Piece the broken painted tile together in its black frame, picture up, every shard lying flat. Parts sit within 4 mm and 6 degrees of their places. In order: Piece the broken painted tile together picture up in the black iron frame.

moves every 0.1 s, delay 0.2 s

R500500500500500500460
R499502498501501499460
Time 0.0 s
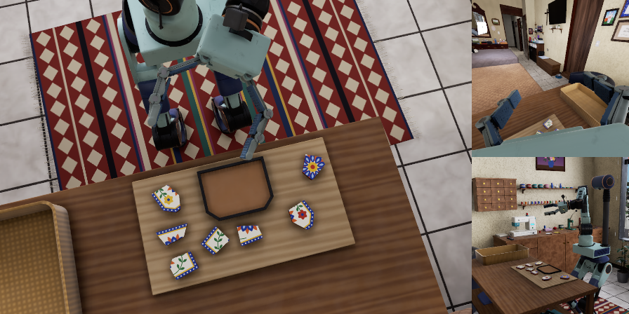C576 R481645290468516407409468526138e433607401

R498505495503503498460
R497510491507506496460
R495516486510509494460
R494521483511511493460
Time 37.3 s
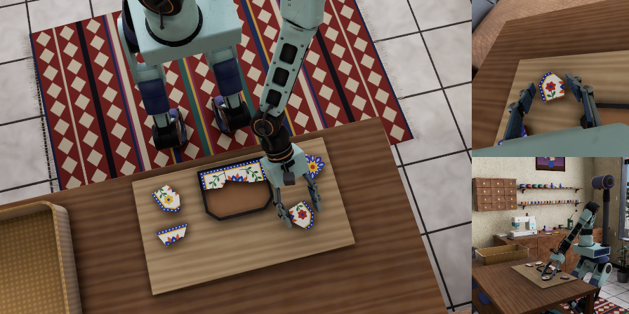C576 R537758276535566433412500453075e523642374

hold
hold
hold
hold
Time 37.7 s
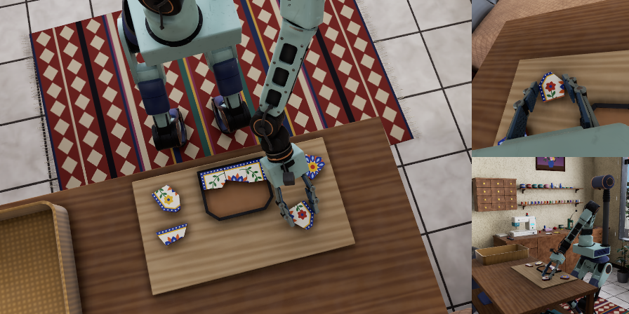C576 R537758276535566433412500453059e523641374

hold
hold
R500497500
R500492500
R498485501500501500500
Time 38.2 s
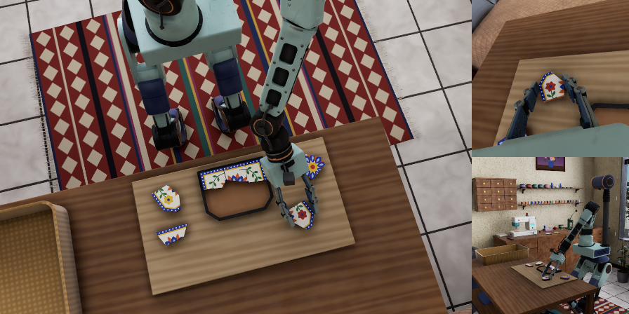C576 R537758276535566433412500453058e523641374

R493479504500503500500
R483480509500507500500
R473486514500512500500
R466493519499515500500
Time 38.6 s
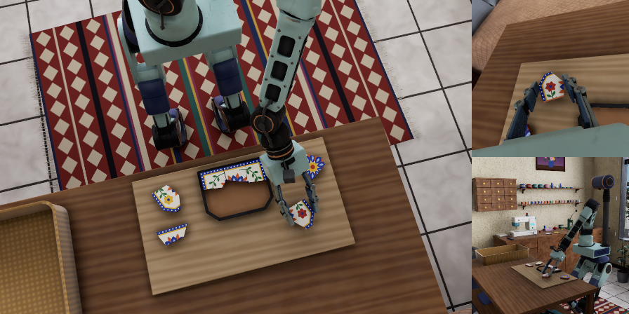C576 R535751277533566432410500456058e519634379

R462498521499516500500
R461502520500516501500
R464505518500515501500
R473506514500512500500
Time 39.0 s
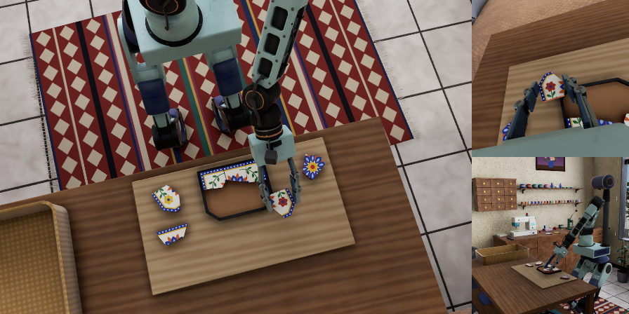C576 R519748285517565426403500477058e520633391

R484506508500507500500
R493504503500503501500
R498502501
hold
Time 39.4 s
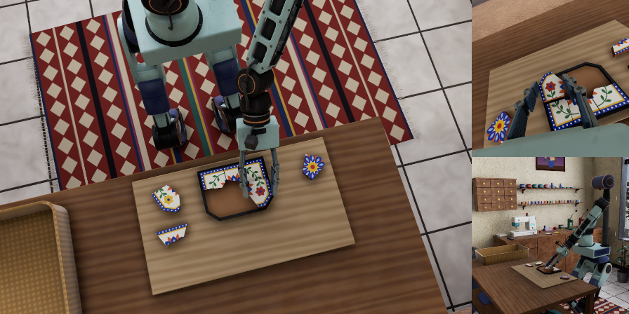C576 R509751290506566425400500492058e524637396

hold
R501502499500500499500
R501505499
R500508500
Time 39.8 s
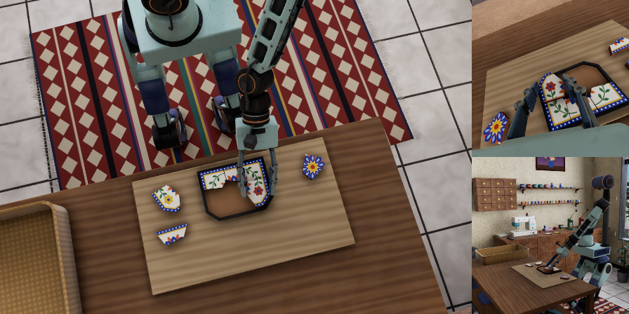C576 R509751290506566425400499492058e524637395

R500510501
R502508500
R503505500500499499500
R502504501
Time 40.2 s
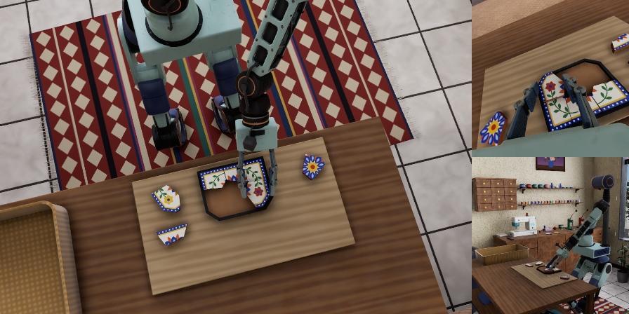C576 R509755290506565425400500492058e527641394

hold
R501501500
hold
hold
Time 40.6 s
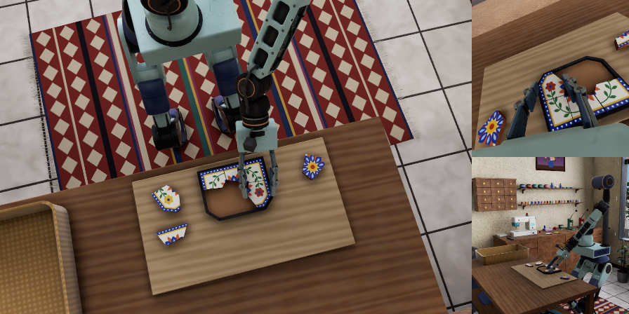C576 R510756290507565425400501491058e527641393

R501500500500500500510
R501500500500500500507
hold
hold
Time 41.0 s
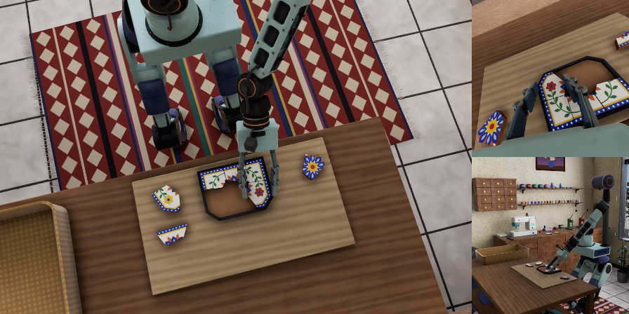C576 R510756290507565425400500491065e527642394

R499498500
R499494500
R498491499500501500500
R497490498500503500500
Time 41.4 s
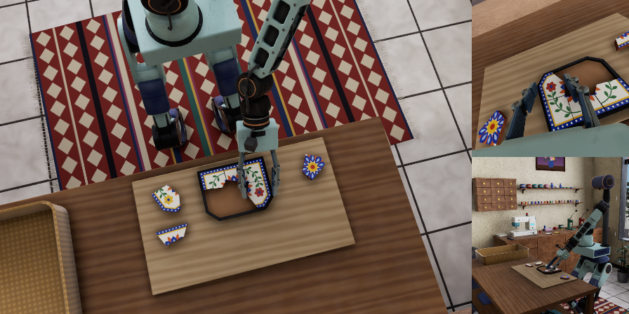C576 R510755290507565425400500491065e526640394

R492488495500506500485
R483487491500511500500
R476489487500516500500
R474491486500518500500
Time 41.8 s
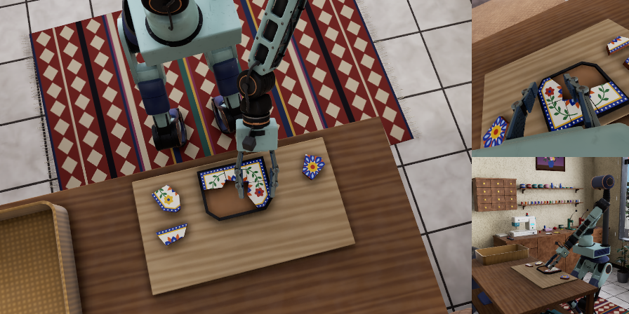C576 R506750288500565424400500501057e524637396

R473493486500518500500
R472495485500519500500
R472497485500519501500
R472498485500519501500
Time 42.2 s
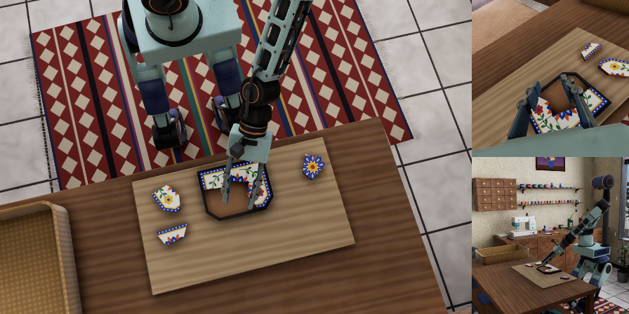C576 R494746282479566428404501529050e527641394

R472498485500519500500
R473500485500518500500
R473501486500518500500e511523480
R473502486500518500500
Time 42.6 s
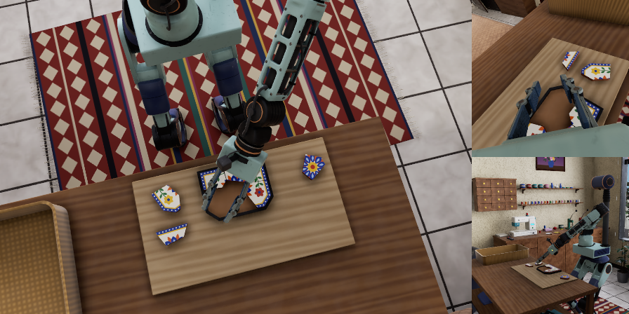C576 R481746275459566437416500555050e531648387

R473503486500519500500
R473504485500519500500
R472505485500518500500
R472506486500518500500
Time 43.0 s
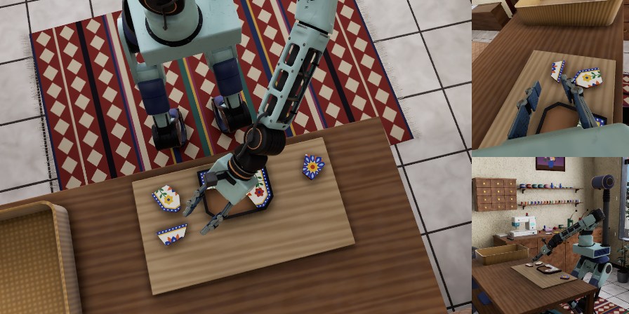C576 R469747269443566452436500577050e535659376

R475508487500517500500
R478512488500515500500e495524468
R483513491500511500500e496521476
R491511495500506500500e497514485
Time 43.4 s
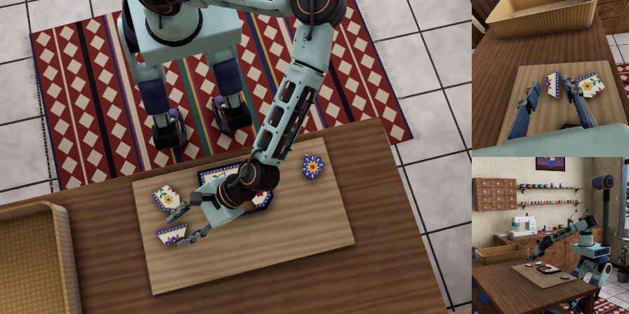C576 R458751263432566468458500591050e533669361

R497507498e499506495
Re500502499
hold
hold
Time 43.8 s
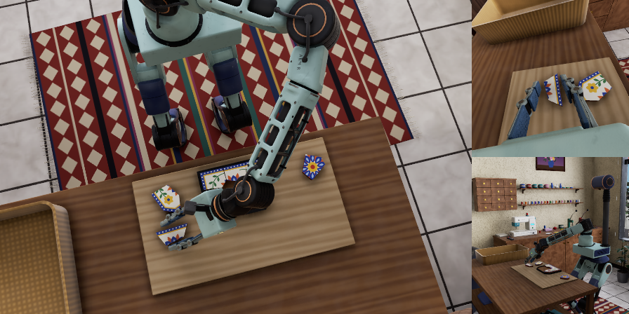C576 R455754261430566472463500593050e532673357

hold
R500505500
R500510501
R500509500
R500505500
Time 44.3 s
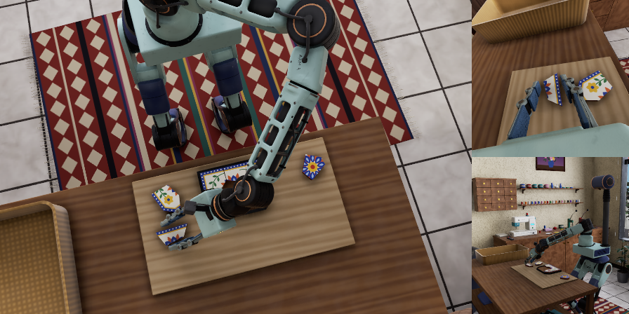C576 R455756262430566472462500593050e532674356

hold
hold
R500500500500500500470
hold
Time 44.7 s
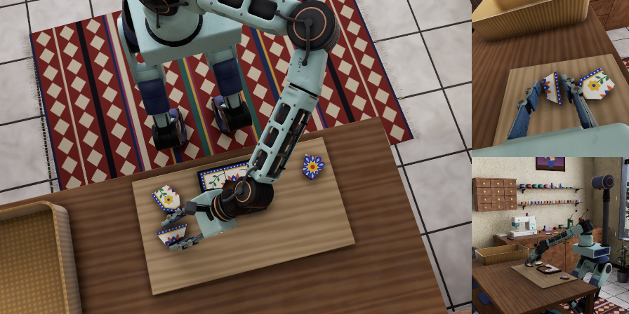C576 R455757262430566472462500593050e532675356

hold
hold
hold
hold
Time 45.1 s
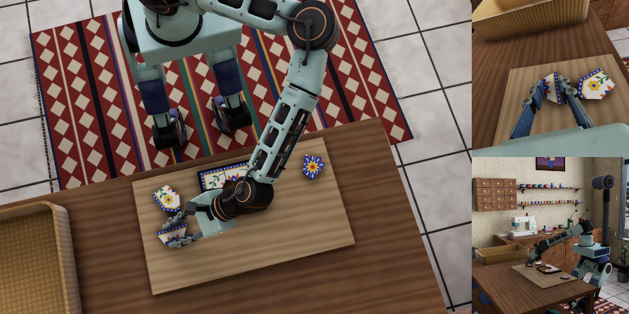C576 R455757262430566472462500593034e532675356

R500499500
R500494500
R500487500
R501481501500497500500
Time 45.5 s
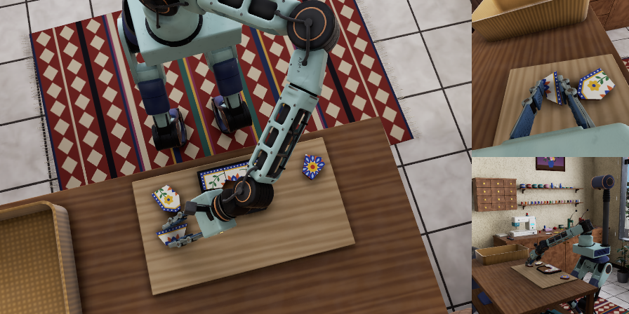C576 R455756261430566472462500593034e532675356

R503480501500493500500e501482513
R505486502500488500500e501481516
R507494503500485500500
R509497503500483500500
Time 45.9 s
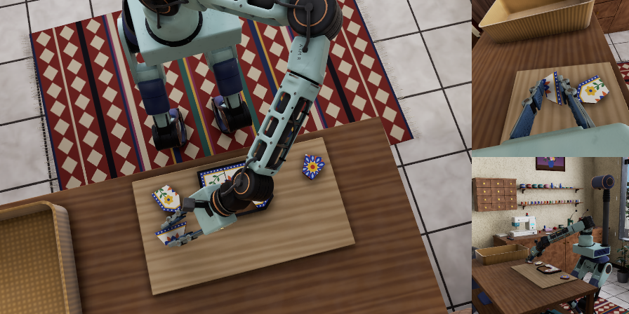C576 R456749262434566465453500588034e532667361

R509498503500482500500
R508499503500481500500
R508499503500481500500
R508499503500482500500
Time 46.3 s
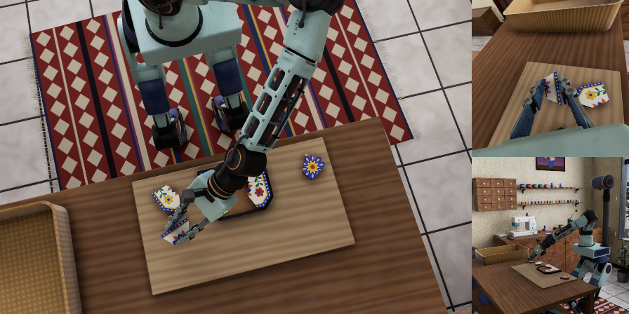C576 R460748263446566448430500572034e529655367

R508499503500482500500
R508499503500481500500
R508499503500482500500
R509499503500482499500
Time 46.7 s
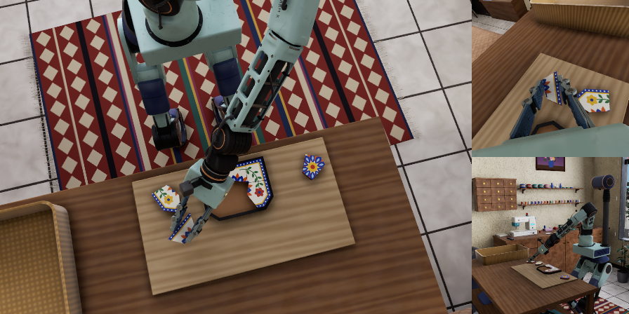C576 R464748265463566435413500549034e521642367

R509499503501481499500e468474488
R508499503501481500500e467477486
R508499503500481500500
R509499503500482500500
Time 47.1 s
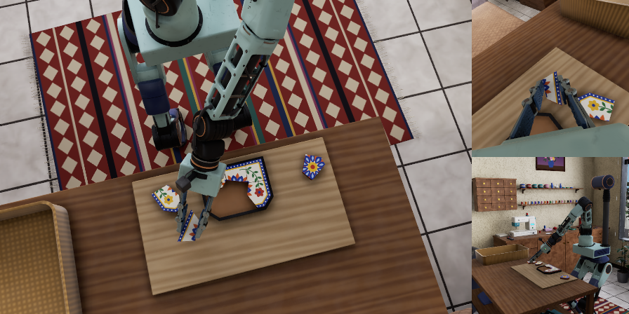C576 R468748266483567427403500522034e508632362

R509499504500482499500
R509499504500481499500
R508500503500481500500
R508500503500482500500
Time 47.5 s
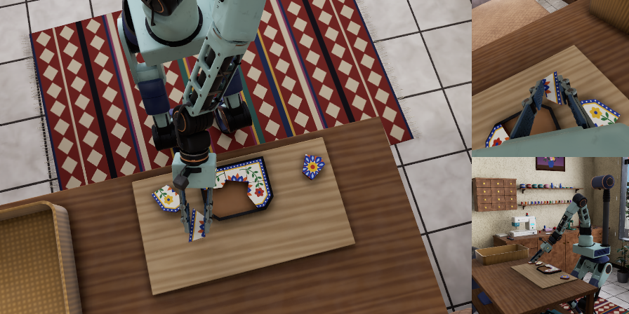C576 R472748268505566425400500494034e497626357

R509500504500482500500
R508500504500481500500
R509500503500481500500
R509500503501481500500
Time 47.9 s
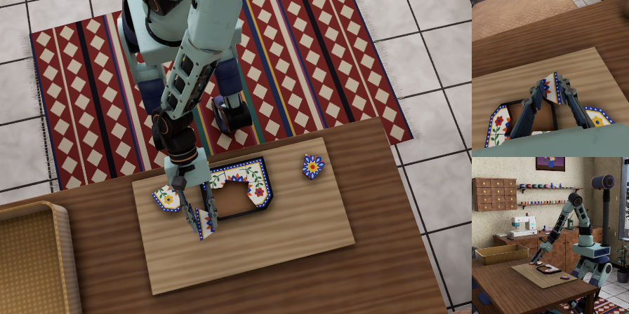C576 R476748270525566430406500466034e489626351

R508500504500481500500
R508500504500481500500
R509500504500481500500
R509500504500481500500
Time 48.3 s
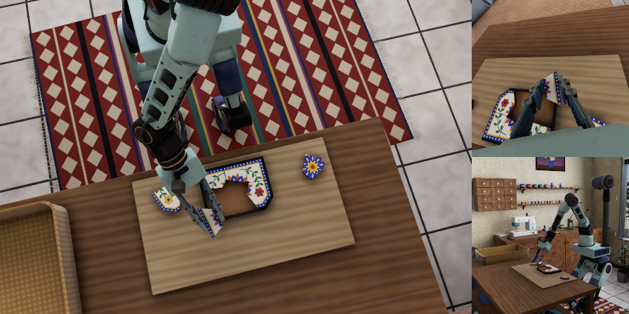C576 R479748271544567440420500441034e483627346

R509500504500481499500
R509500504500482499500
R508501504500482500500
R508501504500481500500
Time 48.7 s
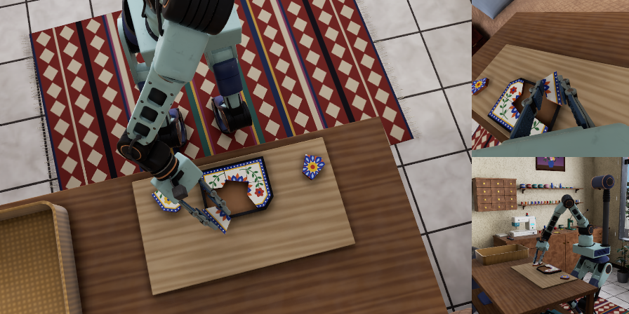C576 R483748273560567455440501420034e480630340

R508501504500481500500
R508500504500482500500
R509500505499482500500
R509500505499481500500
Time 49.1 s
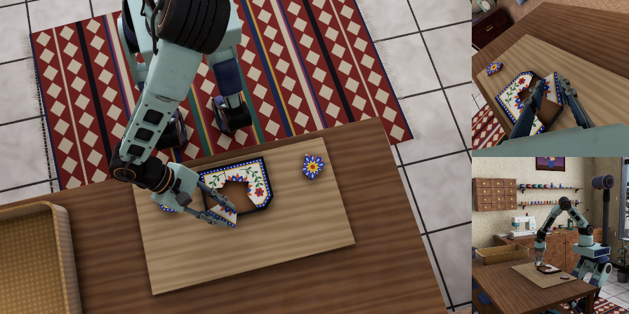C576 R487748275570567475465501406034e478635335

R509501505500481500500e502514488
R508501504500482500500e503515489
R508501504500482499500
R508501504500482499500
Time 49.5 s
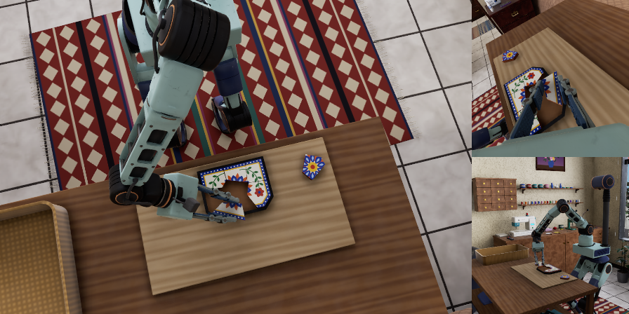C576 R490749278574567495493501400034e478640330

R508501504499482500500
R508502505499482500500
R507504505500484500500
R504504502500490500500
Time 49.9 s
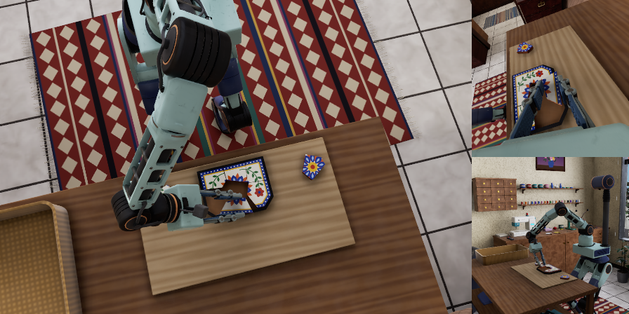C576 R494749280572567516521500402034e479646326

R502504501500495500500
hold
R501501500
R500500500500500500500
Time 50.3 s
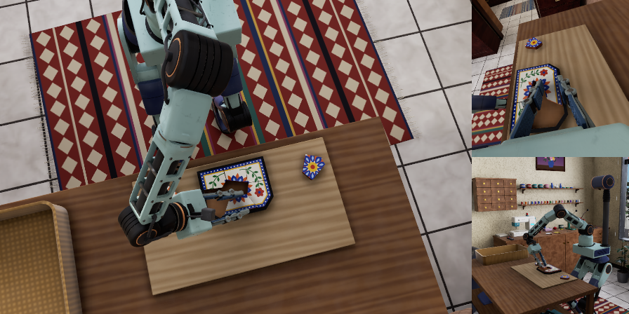C576 R495751280570567524531501405034e479649324

R500500500
hold
R500503500
R500506500
R500509500
R500510500
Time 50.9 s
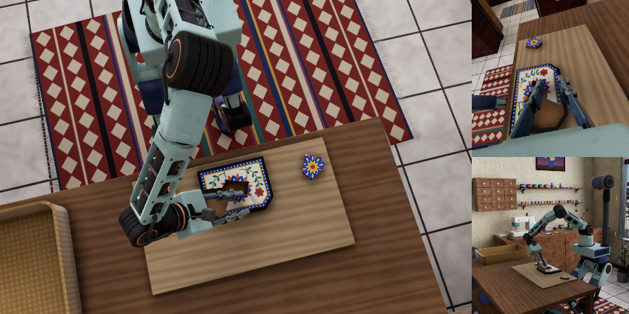C576 R495752280570567524531501405034e479650323

R501508499
R502506499500499500500
R502504499
R501503499
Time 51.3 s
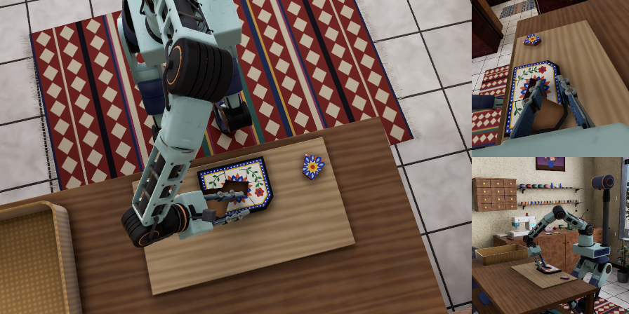C576 R495756280570567524532501405034e479652322

hold
hold
R501501499500500500510
R501501499500500500507
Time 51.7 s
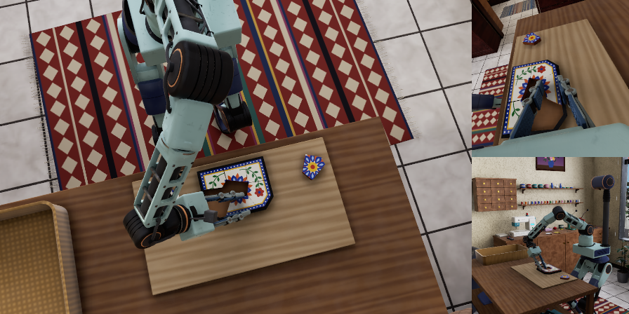C576 R496756280570567524532501405034e479653322

hold
hold
R500498501
R500494501
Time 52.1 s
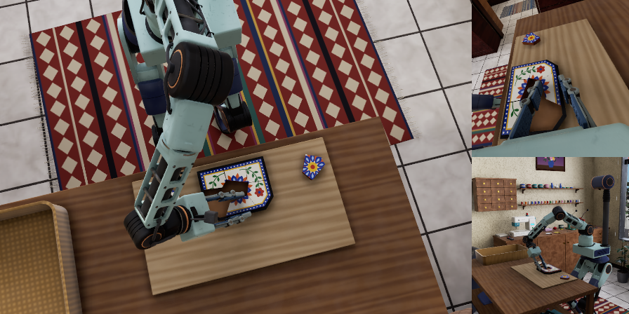C576 R496757280570567524532501405041e479653322

R498490500500501500500
R496489500500502500500e502493504
R490488501500505500532
R483486502500509500500
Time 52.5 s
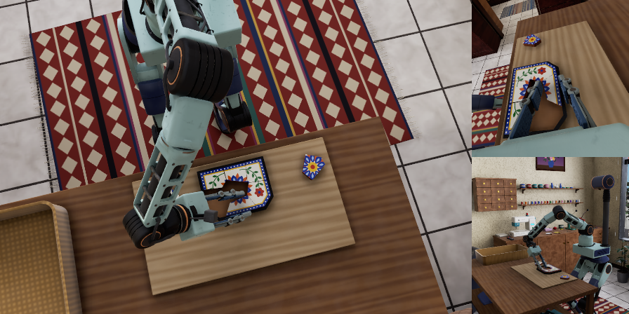C576 R495754280570567524531501405041e479650323

R475486502500513501500
R471489502500516501500
R469493503500517501500
R468495503500517501500
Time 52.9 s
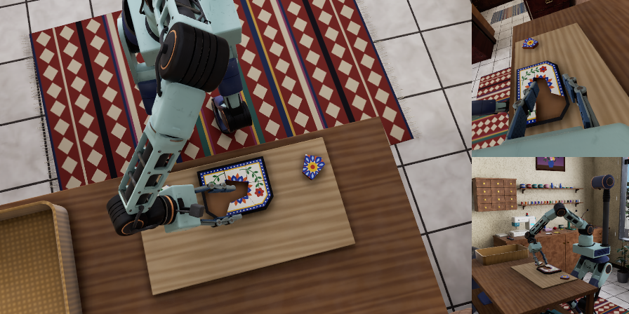C576 R487748281573568512515501401073e475642327

R467497503500517501500
R469499503500516500500e491493504
R468501503500517501500
R469503503501517501500
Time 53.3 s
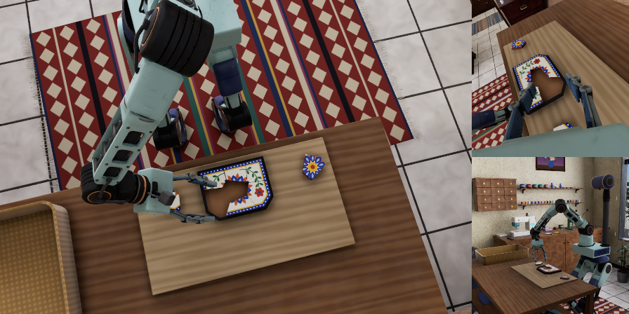C576 R473746282573568492489500401073e470637330

R468505503501517501500
R468508503500517501500
R471510503500515501500
R475513502500513501500
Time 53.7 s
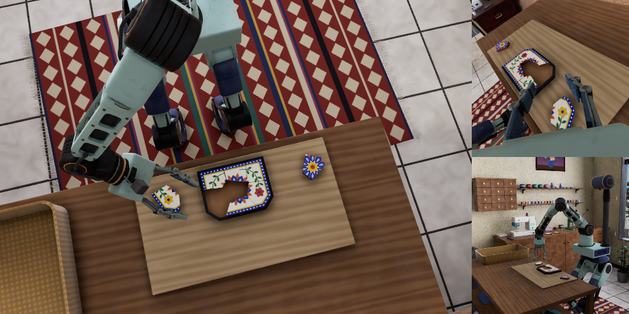C576 R459748284567569473463500407073e465635330

R482514501500509501500
R491512501501505501500e499508493
R497507501e502506495
R500503500
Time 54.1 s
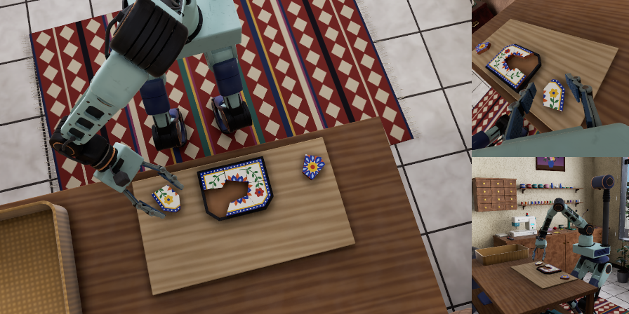C576 R449753285561569462448500415073e461638328

hold
R500500500
hold
R500503500
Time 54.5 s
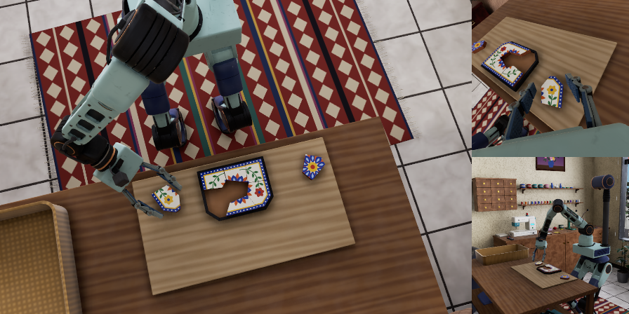C576 R449754285561570462447500415073e462639327

R501509500
R501511500
R500508500
R500504500
hold
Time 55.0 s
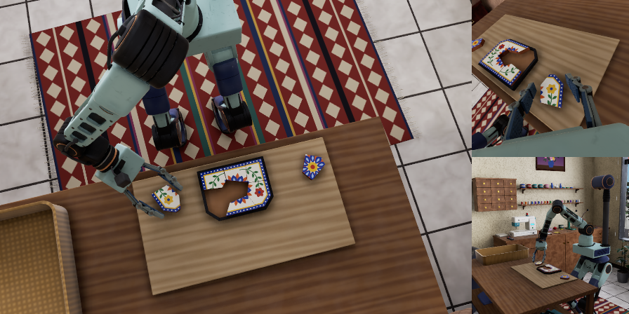C576 R449758285561570462447500415073e461641325

hold
R500500500500500500470
hold
hold
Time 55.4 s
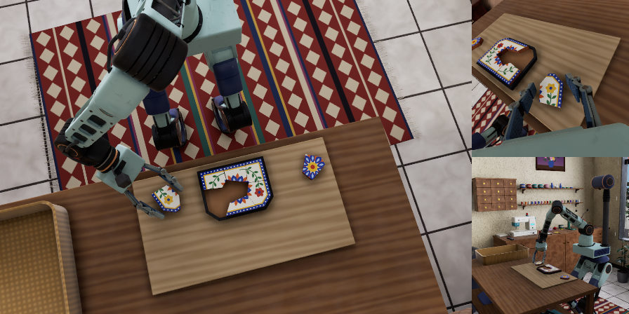C576 R449758285561570462447500415073e461641325

hold
hold
hold
R500497500
